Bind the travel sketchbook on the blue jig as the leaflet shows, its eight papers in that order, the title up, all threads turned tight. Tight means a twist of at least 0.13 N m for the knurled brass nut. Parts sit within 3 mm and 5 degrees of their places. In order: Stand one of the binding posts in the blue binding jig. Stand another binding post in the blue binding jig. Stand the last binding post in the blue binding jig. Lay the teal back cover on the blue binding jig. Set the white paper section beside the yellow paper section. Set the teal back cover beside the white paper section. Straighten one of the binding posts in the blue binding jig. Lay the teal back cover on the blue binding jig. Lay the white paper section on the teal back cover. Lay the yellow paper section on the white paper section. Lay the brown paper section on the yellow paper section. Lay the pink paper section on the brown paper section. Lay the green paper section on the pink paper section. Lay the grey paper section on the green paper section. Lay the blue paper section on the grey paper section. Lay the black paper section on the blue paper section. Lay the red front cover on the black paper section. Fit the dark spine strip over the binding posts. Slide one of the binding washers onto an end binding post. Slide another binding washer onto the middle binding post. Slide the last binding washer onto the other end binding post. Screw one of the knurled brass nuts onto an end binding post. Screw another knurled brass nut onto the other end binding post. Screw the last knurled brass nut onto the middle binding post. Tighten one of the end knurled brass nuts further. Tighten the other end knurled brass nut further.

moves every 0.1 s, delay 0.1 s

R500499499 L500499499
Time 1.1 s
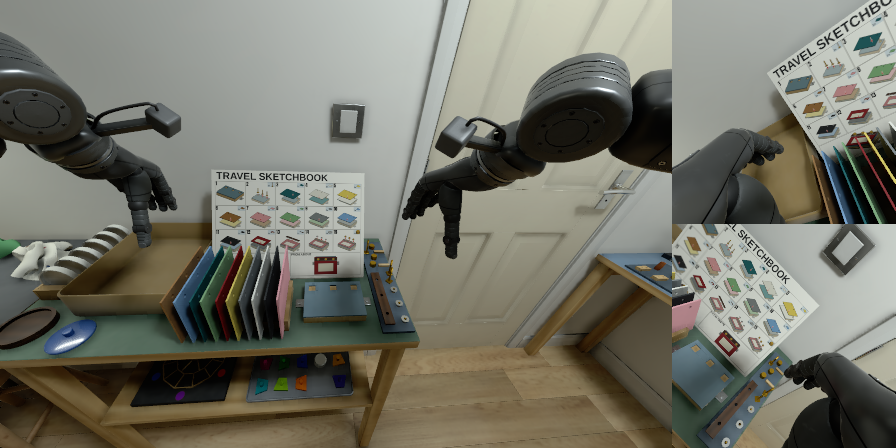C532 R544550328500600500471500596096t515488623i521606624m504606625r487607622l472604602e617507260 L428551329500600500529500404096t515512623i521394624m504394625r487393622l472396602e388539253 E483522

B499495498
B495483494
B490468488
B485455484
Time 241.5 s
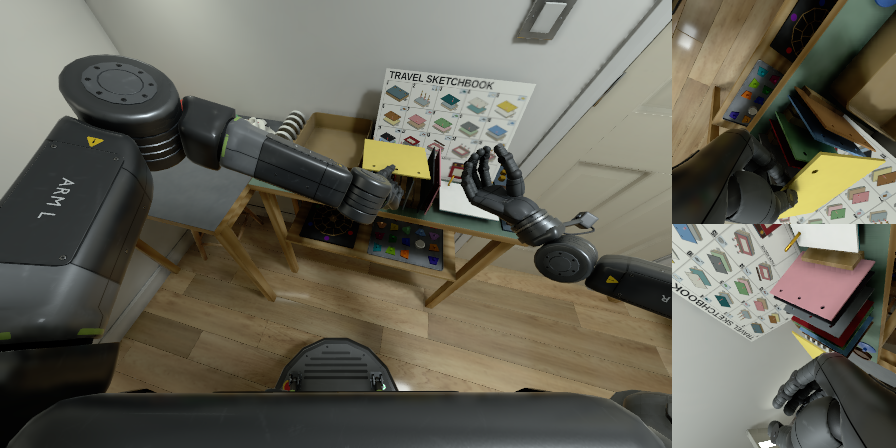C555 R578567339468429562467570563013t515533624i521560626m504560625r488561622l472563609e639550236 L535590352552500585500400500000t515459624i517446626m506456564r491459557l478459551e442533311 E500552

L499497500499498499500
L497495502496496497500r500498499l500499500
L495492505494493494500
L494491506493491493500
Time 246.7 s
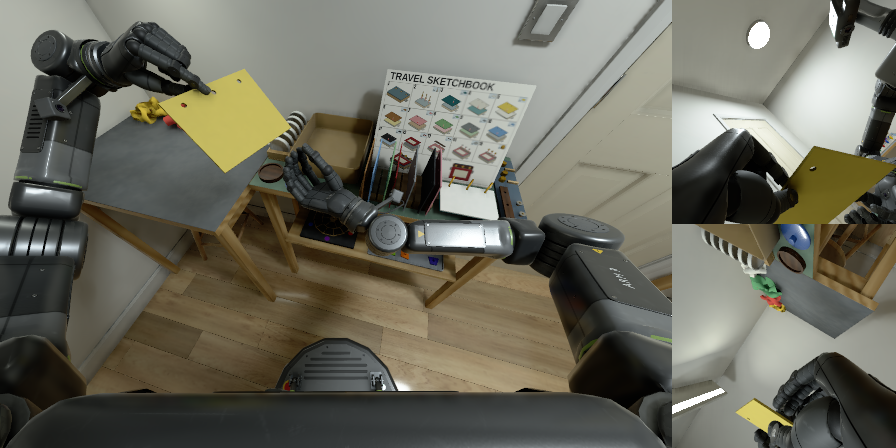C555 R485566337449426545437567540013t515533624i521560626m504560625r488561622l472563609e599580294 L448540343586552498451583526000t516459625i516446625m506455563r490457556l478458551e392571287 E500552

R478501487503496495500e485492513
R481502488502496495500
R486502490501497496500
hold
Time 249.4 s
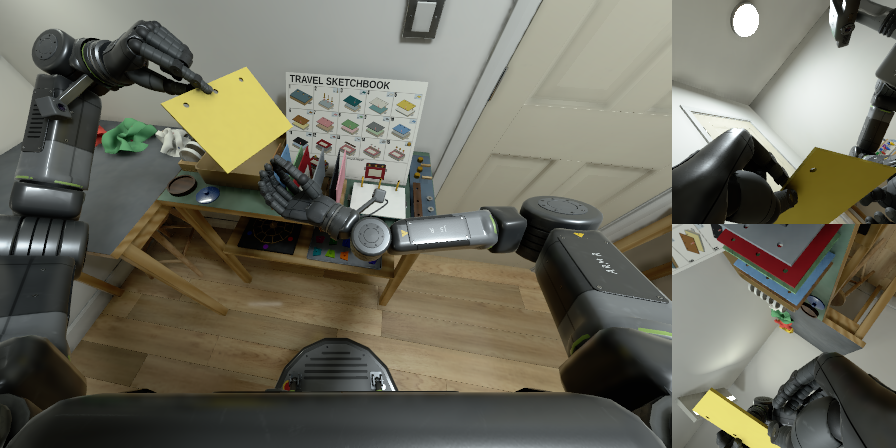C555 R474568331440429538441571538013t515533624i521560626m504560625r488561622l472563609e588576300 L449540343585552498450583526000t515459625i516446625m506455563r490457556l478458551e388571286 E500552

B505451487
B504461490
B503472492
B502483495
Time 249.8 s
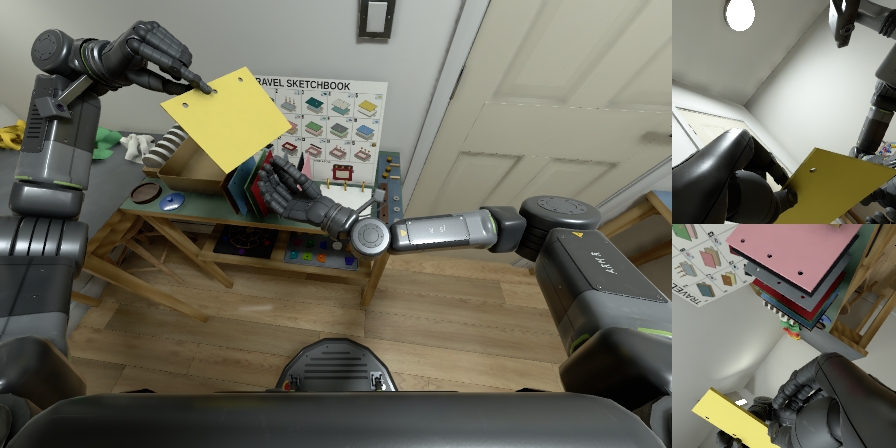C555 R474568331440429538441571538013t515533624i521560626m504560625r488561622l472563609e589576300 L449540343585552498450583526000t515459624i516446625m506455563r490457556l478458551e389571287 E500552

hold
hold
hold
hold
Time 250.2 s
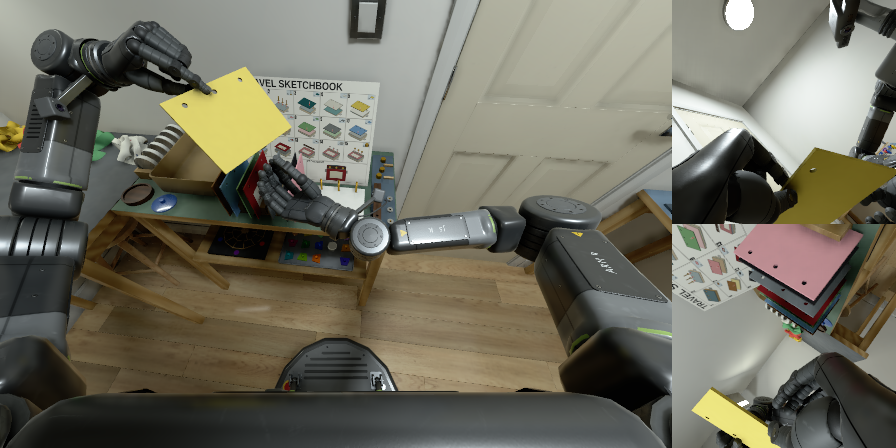C555 R474568331440430538441571538013t515533624i521560626m504560625r488561622l472563609e592576300 L449540343586552498451583526000t515459624i516446625m506455563r490457556l478458551e392571287 E500552

hold
hold
hold
hold
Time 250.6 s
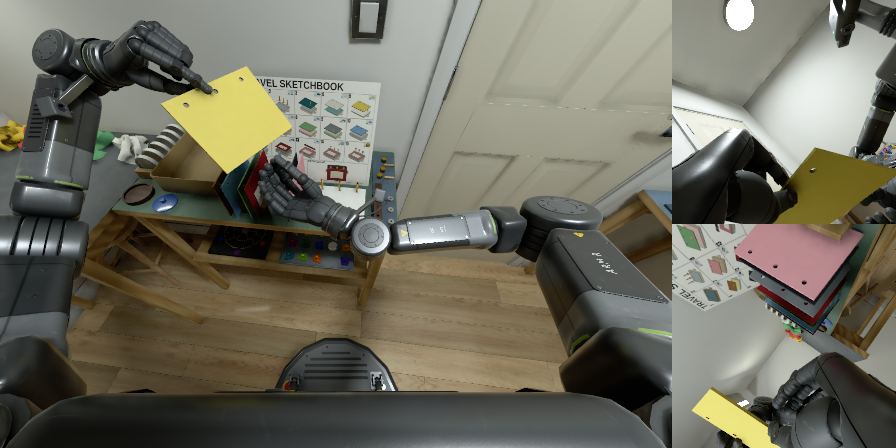C555 R474568331440430538441571538013t515533624i521560626m504560625r488561622l472563609e593576300 L449540343586552498451583526000t515459624i516446625m506455563r490457556l478458551e392571287 E500552

hold
R501499499 E502495
E506475
E511448
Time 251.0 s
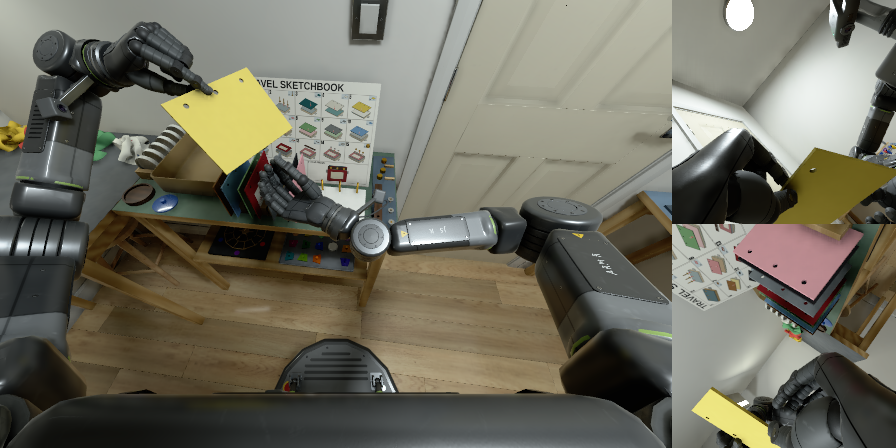C555 R475568331440430538441571538013t515533624i521560626m504560625r488561622l472563609e593576299 L449540343586552498451583527000t515459624i516446625m506455563r490457556l478458551e393571288 E500551

E515428
E514430
E510451
hold
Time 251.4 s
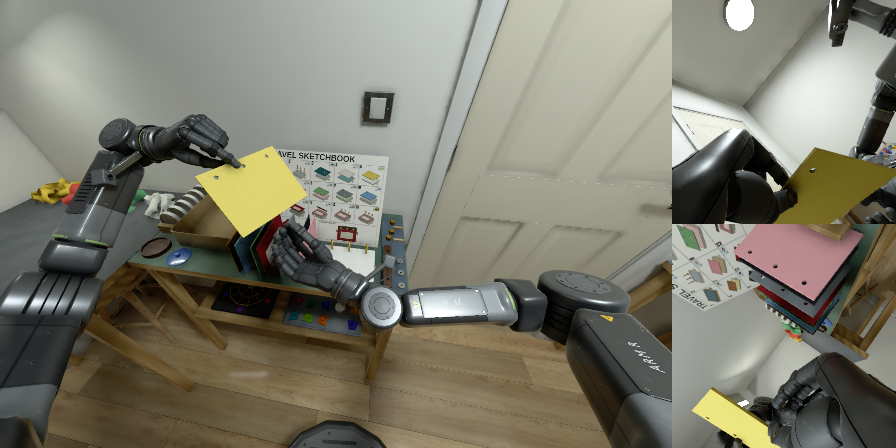C540 R480574329442430542443571541013t515533624i521560626m504560625r488561622l472563609e597582291 L455546342585552493452583529000t515459624i516446625m506455563r490457556l478458551e396577290 E503536

hold
hold
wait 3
R501500499 L502499499
R501504499e500514497 L502504499e510514505
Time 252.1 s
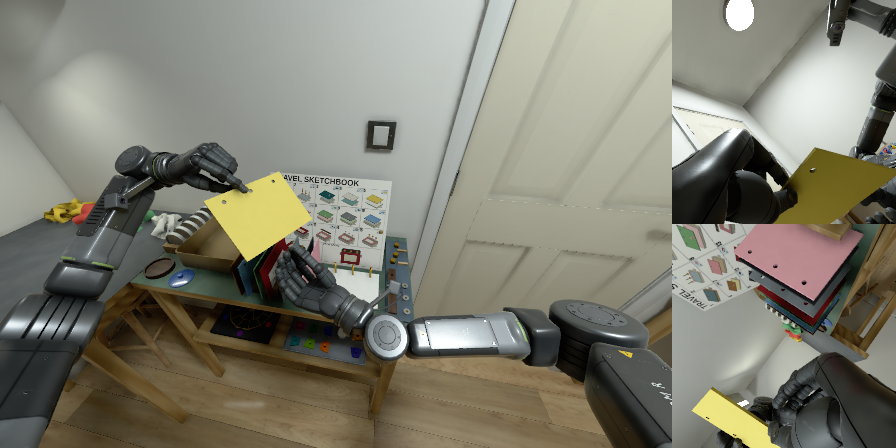C536 R481575328443430542444571542013t515533624i521560626m504560625r488561622l472563609e597583289 L457547342585552492453583530000t515459624i516446625m506455563r490457556l478458551e397578290 E504533

R501513500e501530495 L502513500e518531510
R501523500499500500500e501544494 L501523501499500500500e523544513
R502529500e500549495 L501529501e522547512
R501530500e500547496 L501530500e518545510
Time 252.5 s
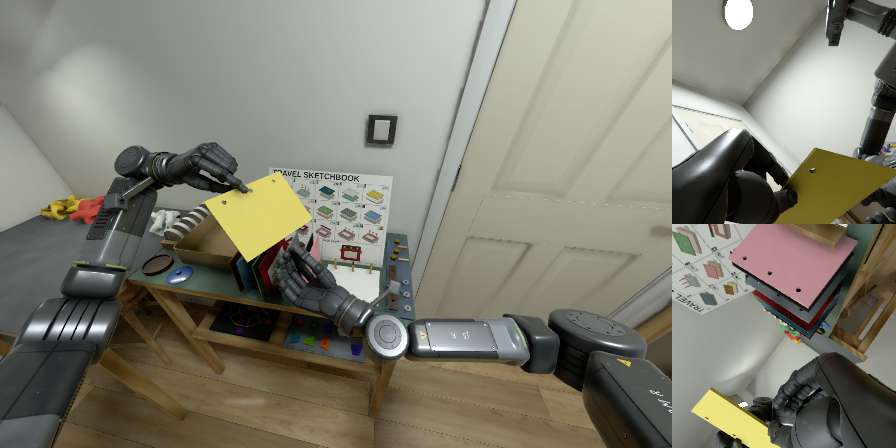C537 R481576327443430543444571542013t515533624i521560626m504560625r488561622l472563609e597588286 L457548341585552492453583529000t515459624i516446625m506455563r490457556l478458551e402583292 E504533

R501527499e500541499 L501527499e514540509
R500522498e499535502 L501522498e511535509
R501520498e500533504 L501519498t503484494i503515494e510532510
R501521499e500534504 L501520498e510533510
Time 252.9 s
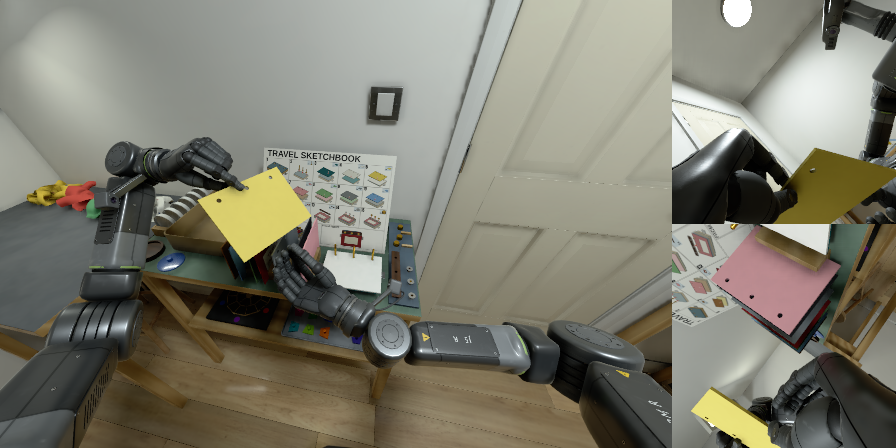C539 R481576322443430543444571541013t515533624i521560626m504560625r488561622l472563609e597594280 L456548336585552492452583529000t515459624i516446625m506455563r490457556l478458551e407588290 E504533

R501522499e499535504 L501521498e511534511
R501518498e499534506 L501518497e512533512
R501510497e499527508 L501510497e511526514
R501501497501500500500e499515505 L501500496501500500500e509513510
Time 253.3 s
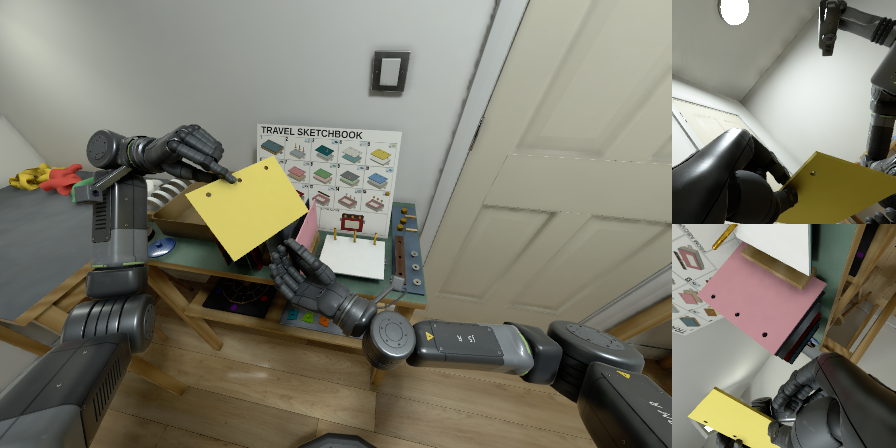C542 R481573316443430543444572541013t515533624i521560626m504560625r488561622l472563609e596595275 L456545330585552492452583529000t515458624i518446626m506455563r490457556l478458551e411590287 E504533

Re499505502 L501497497
hold
hold
hold
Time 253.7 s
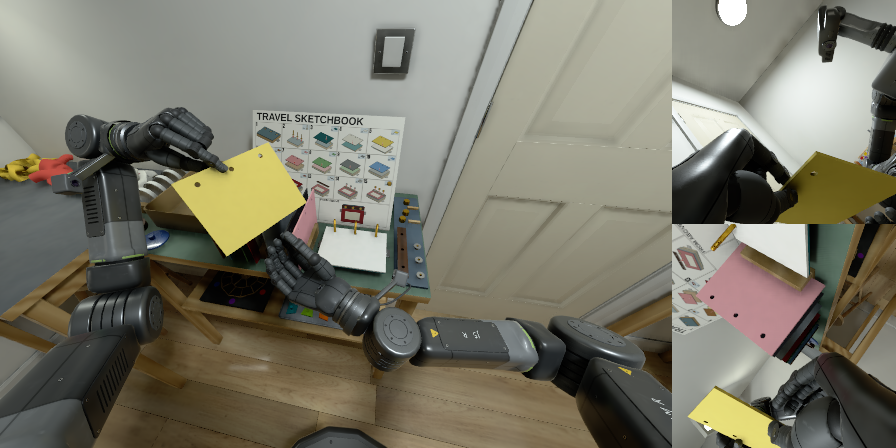C543 R480569313443430542444571542013t515533624i521560626m504560625r488561622l472563609e596595274 L456541326585552492452583530000t515458624i518446626m506455563r490457556l478458551e413589288 E504533

R494498501503503502500
R488495502506506504500
R484491503507507504500
R485489505505505502500
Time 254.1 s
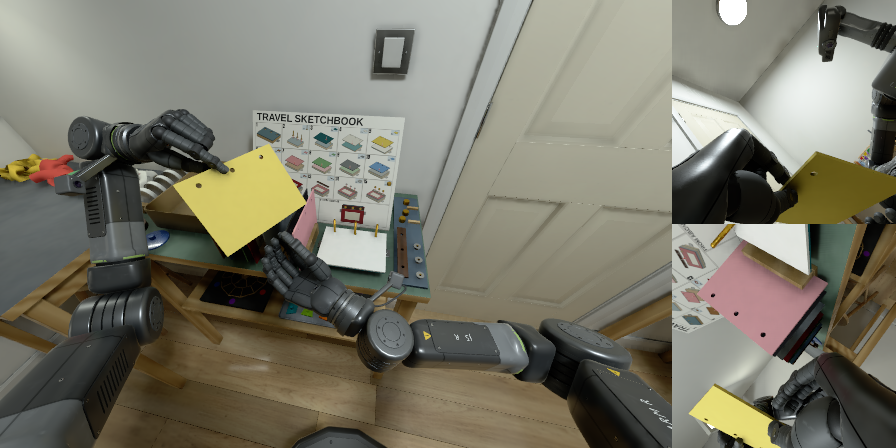C543 R478569313446427542444568546013t515533624i521560626m504560625r488561622l472563609e592598274 L456542327585552492452583530000t515458624i518446626m506455563r490457556l478458551e413590288 E504533

R489486506 Lt504484494i501516493
R492487506
R496491504
R498496501
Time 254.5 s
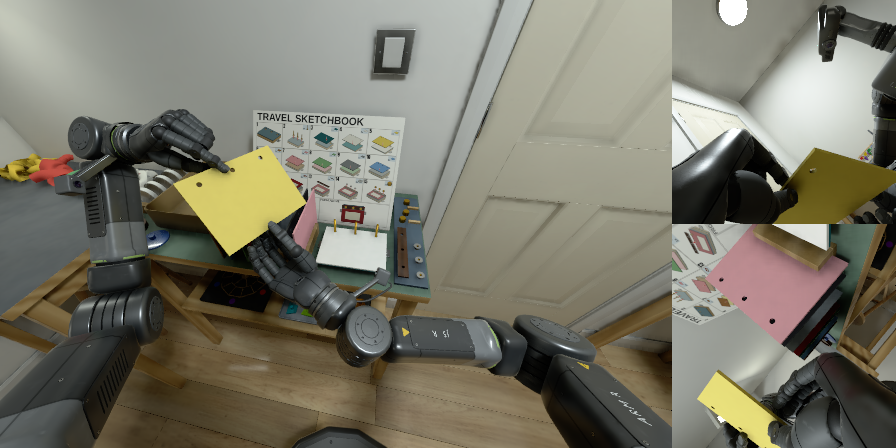C543 R474564316449424541445565552013t515533624i521560626m504560625r488561622l472563609e585598278 L456542327585552492452583530000t516459625i516446625m506455563r490457556l478458551e413590288 E504533

hold
Rt500502500i500496499m500498500r500497500l500497500
Rt500504500i500494499m500496500r500495500l500494500
Rt500504500i500494500m500496500r500495500
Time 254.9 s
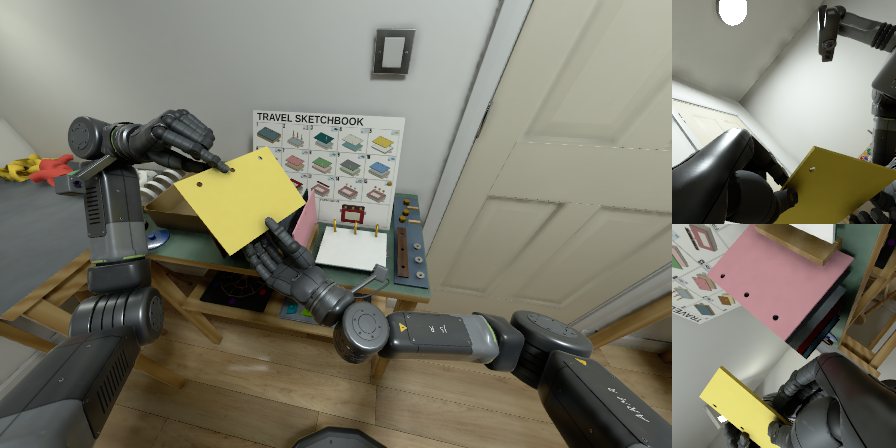C543 R473563316449425541445565551012t515533624i521559626m504560625r488561622l472563609e584598278 L456542327585552492452583530000t516459625i516446625m506455563r490457556l478458551e413590288 E504533

Rt500504500i500496500m500495500r500495500l500494500
Rt500504500i500495500m500495500r500495500l500495500
Rt500499500m500495500r500495500
Rt500503499i500498499m500500499r500494500l501496500
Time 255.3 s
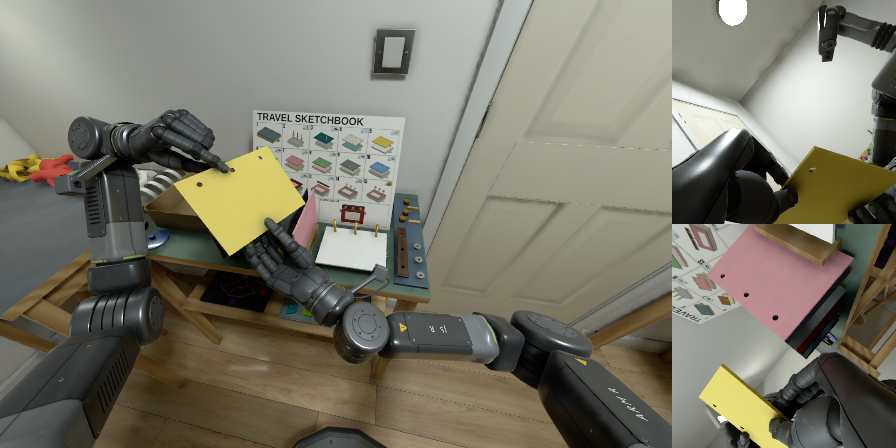C543 R473564316449425541445565551003t515537624i521554626m504554625r488554622l472555610e584598278 L456542327585552492452583530000t516459625i516446625m506455563r490457556l478458551e413590288 E504533

Rt501511496i499495497m500500499r500496500
Rt502519493i499493496m500498498
Rt502520493i499490496r501497498
Rt502518493r501496498 Lt503488496i502511496
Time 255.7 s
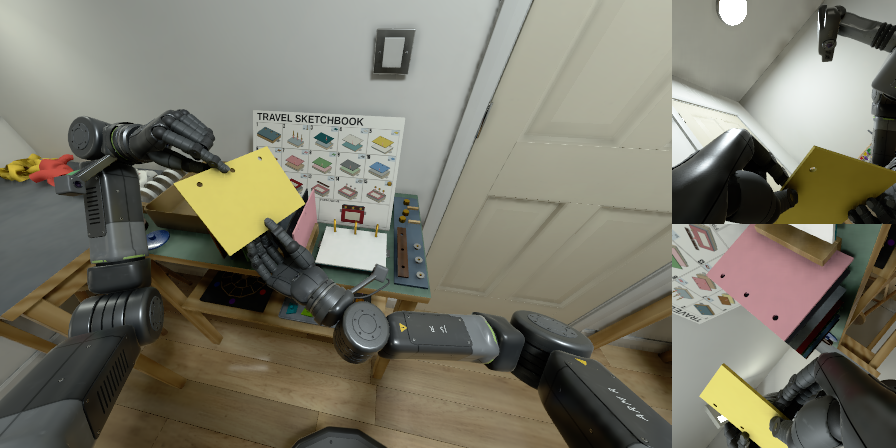C543 R473563316449425541445565551000t515539624i521553625m504553624r487550622l473551610e584598278 L456542327585552492452583530000t516459625i516446625m506455563r490457556l478458551e413590288 E504533

Ri499488496 Lt501496499i501504499
Ri499487495m501497499r500497499 Lt500501500i500499500
Lt500501500
Lt500502500i500499500
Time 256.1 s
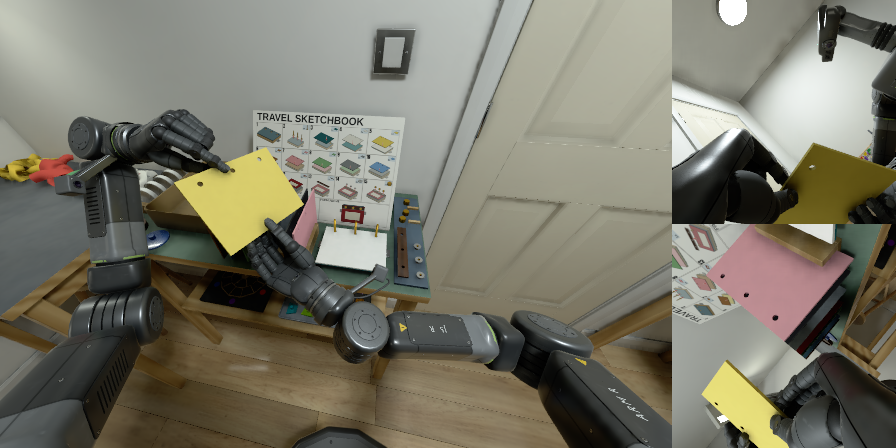C543 R473564316449425541445566551000t515540624i520554626m504552624r488549622l473551610e584598278 L456542327585552492452583530000t515460625i516444626m506455563r490457556l478458551e413590288 E504533

Lt500502500i499498500
Lt500504500i499497500
Li499497499
Lt500503500i500499500m500501503r500501502l500501501
Lm500500504r500502506l501502505
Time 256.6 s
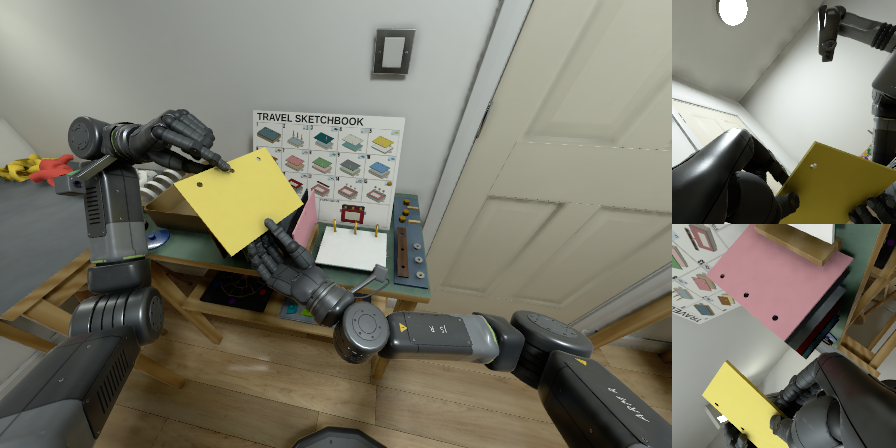C543 R473564316449425541445566551000t515540624i520554626m505552624r487549622l473551610e584598278 L456542327585552492452583530000t515464625i516441626m506455563r490457556l478458551e413590288 E504533

Lm500503506r500501504l500501503
Re501487508 Lm500501507r500503504l501502505
Re503473516 Lm500500505r500502504l500500503
R501498499t501516494e503463521 Lm500499504
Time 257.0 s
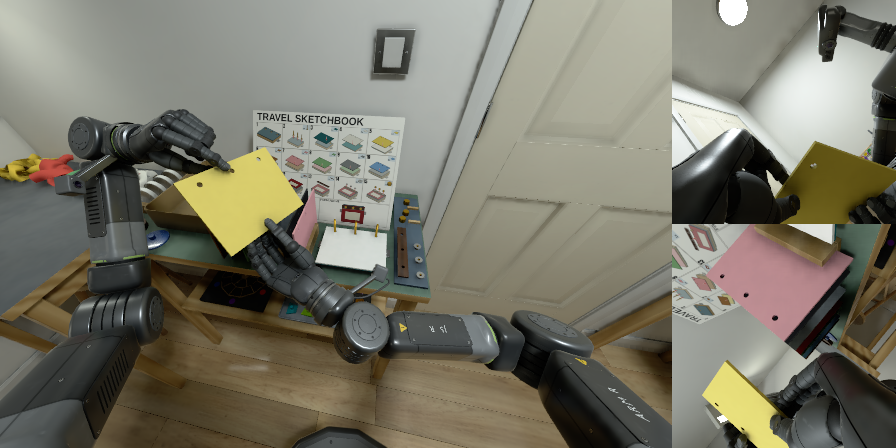C543 R473564316449425541445566551000t515540624i520554626m505552624r487549622l473551610e585597279 L456542327585552492452583530000t515465625i516441626m506458570r490459560l478460555e413590288 E504533

Re501461520 Ll500500502
Re499459520 Lm500500502r500500502
Re496458518
Re493457517 Lr500499501l501500501
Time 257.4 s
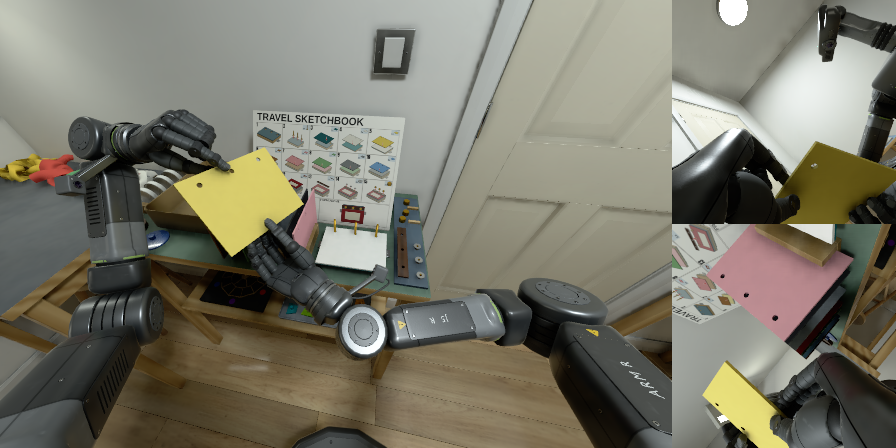C543 R473564316449424541445565552000t515539624i520553626m505552624r487549622l473551610e586582287 L456542327585552492453583530001t515465625i516441626m506457574r490461564l478460558e413590288 E504533

Re491456515 Lr500499501
R505503496499502500500e493467510 L497494502l501501501
R512511490498504499500e498487503 L491486507501500502500
R515513487495508497500 L486485512503498506500
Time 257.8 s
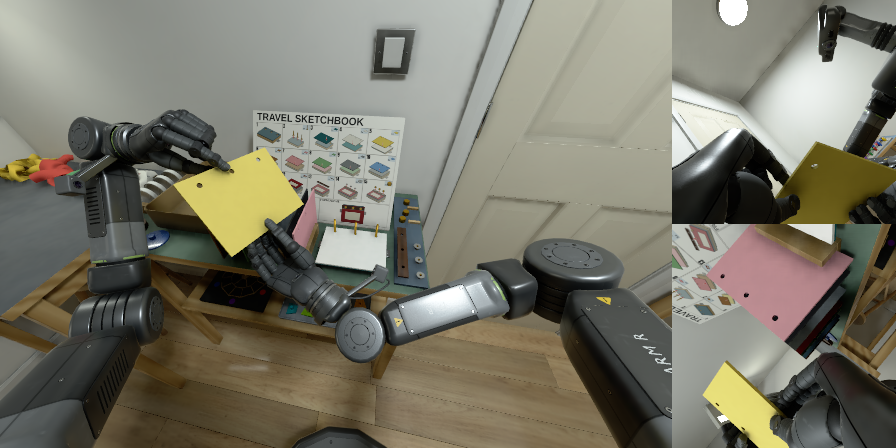C543 R473564316449425541445566552000t515539624i520553626m505552624r487549622l473551610e583567292 L456542327585552492453583529001t515465625i516441626m506457574r490460566l479460559e413589288 E504533

R514508489493512495500 L485493515505495511500e481469505
R510500492491516493500 L487503515507493515500e475471498
R507497493490517493500 L487509514508493517500e473473494
R506497492490517492500 L488512513508493518500e477476494
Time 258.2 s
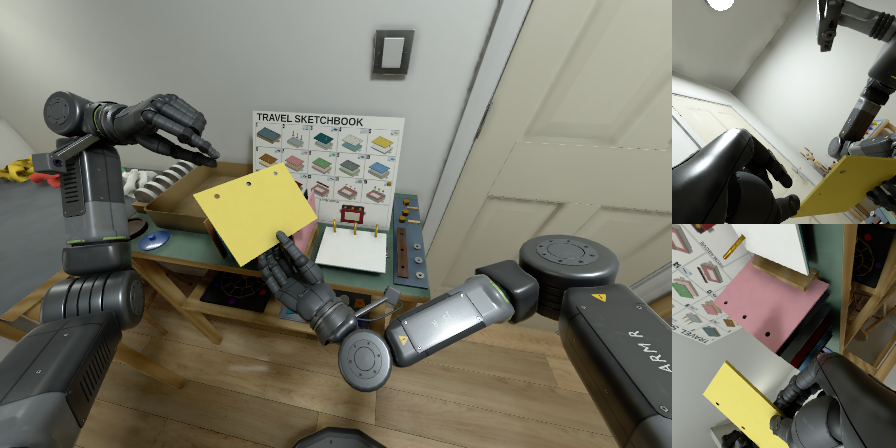C543 R478568313451431554457573553000t515539624i520553626m505552624r487549622l473551610e581567293 L450540333579562499442575531001t515465625i516441626m506457574r490460566l479461560e407579289 E504533

R507497493490517493500 L490513514508493518500e479478494
R508496494490517493500 L491513514508492518500e483480495
R508496494490517493500t500516494 L491513513508492518500e486482495
R507496494490517493500 L490512513508493518500e488483494
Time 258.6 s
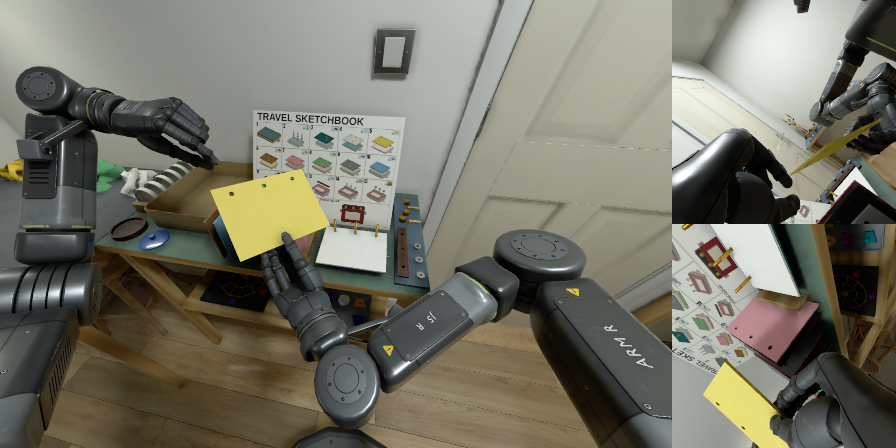C543 R481568311459445573476583550000t515539624i520553626m505552624r487549622l473551610e572567295 L445545339562578512423556532001t515465625i516441626m506457574r490460566l479461560e399570287 E504533

R507497493490517493500 L490513513508493518500e488484494
R504497494490515493500e467476505 L490512513508493517500
R504496495491513494500e467435506 L492511511507494515500
R505495495492514494500e466412502 L493510510507494514500
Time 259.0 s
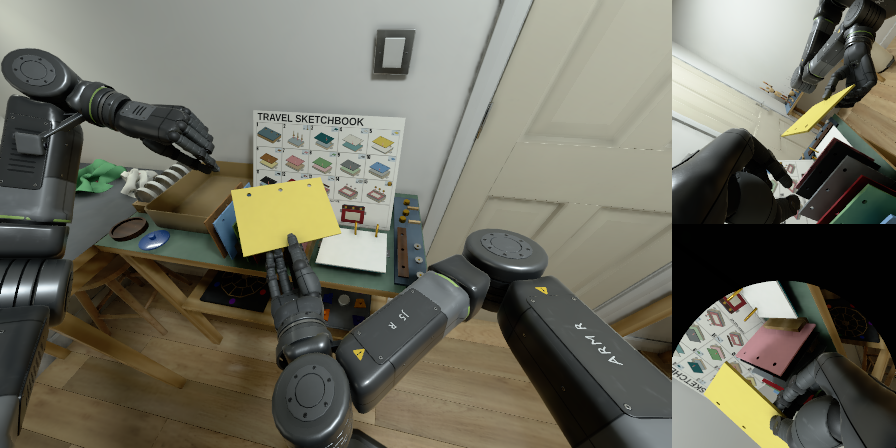C543 R484568310471459586495591541000t515539624i520553626m505552624r487549622l473551610e560566297 L440551345541588526410534528001t515465625i516441626m506457574r490460566l479461560e395564285 E504533

R508496496492515494500e468418493 L493513511507494515500
R507496495491517493500e470438489 L492516512507493516500
R507497495490517493500e474453487 L493526511506494515500
R507497495489517493500e477467487 L494534509505495512500
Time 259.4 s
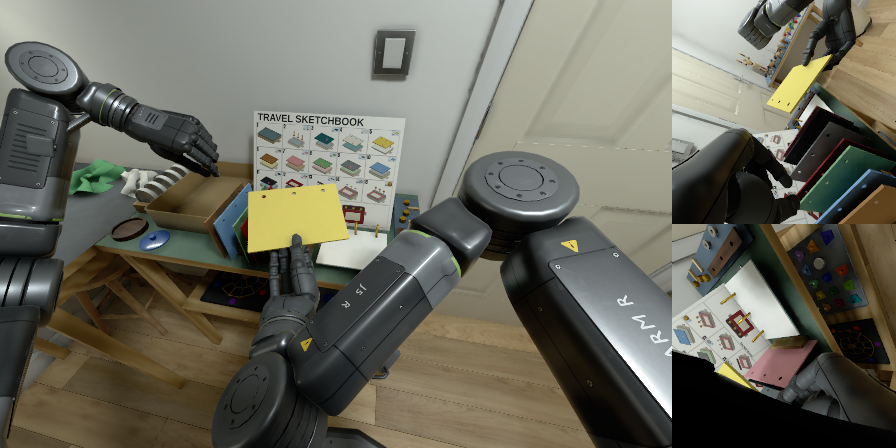C543 R486567309485470594510594532000t515539624i520553626m505552624r487549622l473551610e548535295 L436557350521591536404513523001t515465625i516441626m506457574r490460566l479461560e394563285 E504533

R507497496489517493500e480471487 L497536505504497508500
R506497496489517492500e481477487 L499530502
R506497495490516492500e483480488 L501518499
R506497495490516493500e485483489 L501507499
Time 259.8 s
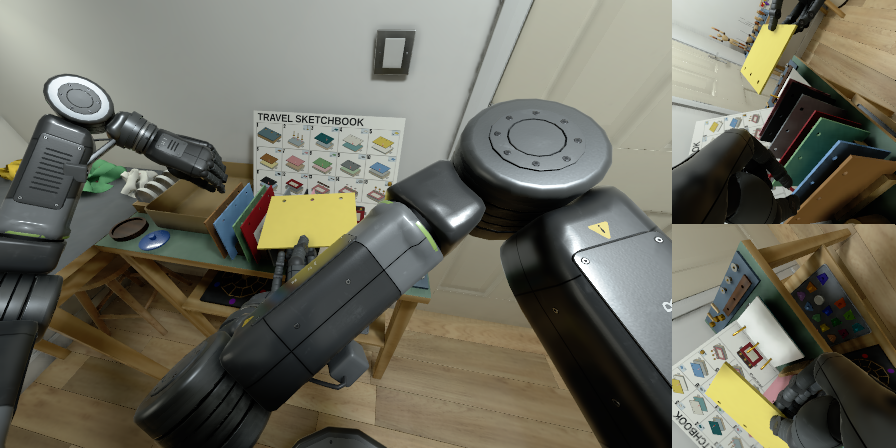C543 R489567308505484599524596514000t515539624i520553626m505552624r487549622l473551610e540524290 L433570353508591542402500519001t515465625i516441626m506457574r490460566l479461560e391568281 E504533

R508499496489516494500e488488491
R509502497489516495500e491493494
R515513499487513498500e503502502
R521524502487509503500
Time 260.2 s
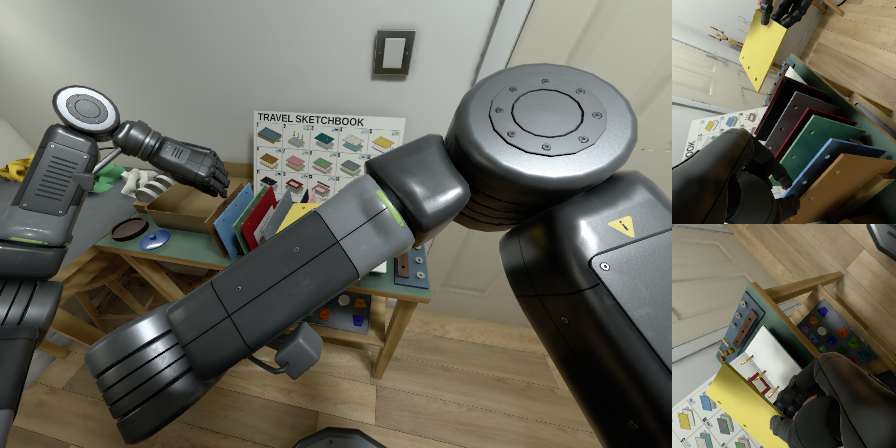C543 R493567306524497597534594495000t515539624i520553626m505552624r487549622l473551610e535518287 L433572353508591542402500519001t515465625i516441626m506457574r490460566l479461560e391569280 E504533

R526535505488503509500
R527541507490498514500e545535522
R523537507493495514500e544537519
R518529505496495512500e538535514
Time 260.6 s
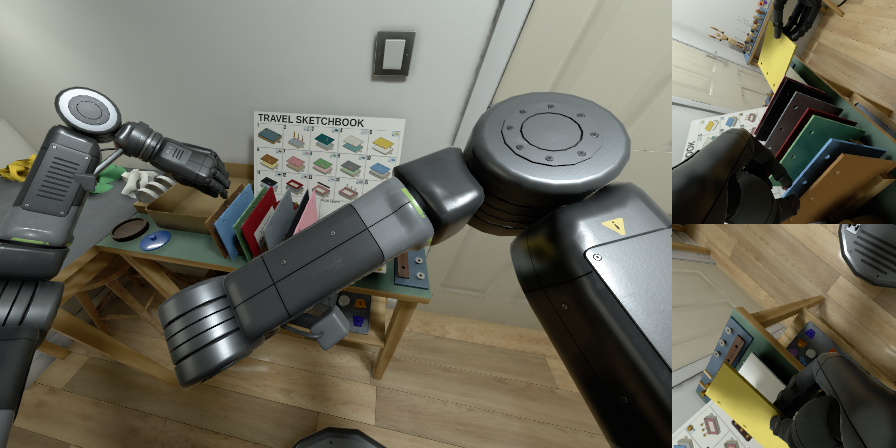C543 R501580308530514594525594478000t515539624i520553626m505552624r487549622l473551610e545525292 L434572354508591542402500519001t515465625i516441626m506457574r490460566l479461560e391569281 E504533

R510516502498496507500e523521507
hold
hold
hold
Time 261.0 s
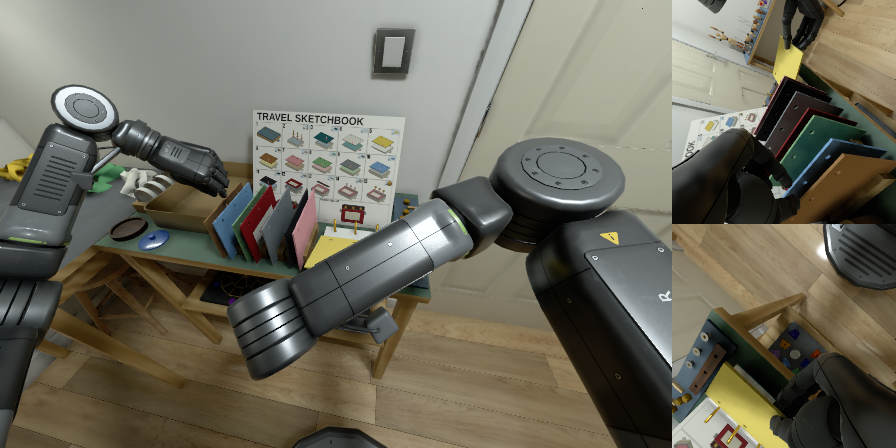C543 R505588309523522595515596475000t515539624i520553626m505552624r487549622l473551610e556534296 L433572353508591542402500519001t515465625i516441626m506457574r490460566l479461560e390569280 E504533

hold
R503495513506499501500e501485496
R505492526511498501500e506478495
R507491536511498501500e510480495
